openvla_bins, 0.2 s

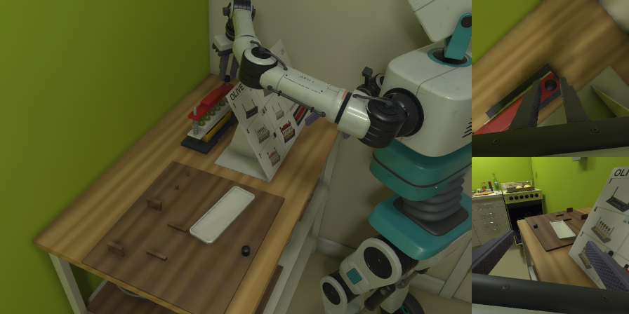R 269 -89 1249, -72 55 -43, -66 -32 68, 128. L -28 -280 1440, -16 58 80, 85 -33 41, 33. Base. Camera 885, 2 -77 -64

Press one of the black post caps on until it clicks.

128 128 128 128 128 128 255 126 119 124 128 128 128 65 128 128 128
